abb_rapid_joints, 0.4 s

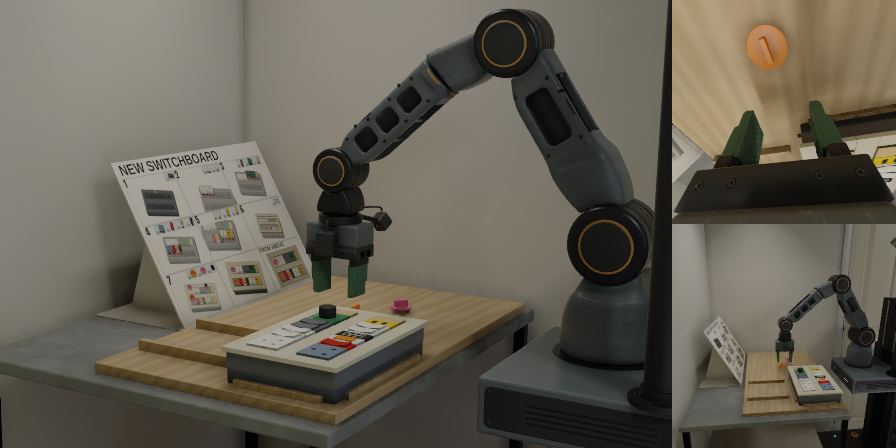R joints -3 24 108 1 48 95, 492 26 84, 0 1 -100, -100 5 0, 54. Torso joints 496. Base. Camera -374 1537 504, 49 -85 -18, -86 -50 1
MoveAbsJ [-3.2,23.8,108.5,1.0,47.7,95.3], vmax, fine, tool0;
g_MoveTo 53.9;
Set_torso [495.9];
Set_base [0.0,0.0,0.0];

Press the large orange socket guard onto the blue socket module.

MoveAbsJ [-1.8,28.7,108.6,0.4,42.6,94.6], vmax, fine, tool0;
Set_base [0.1,0.0,0.0];
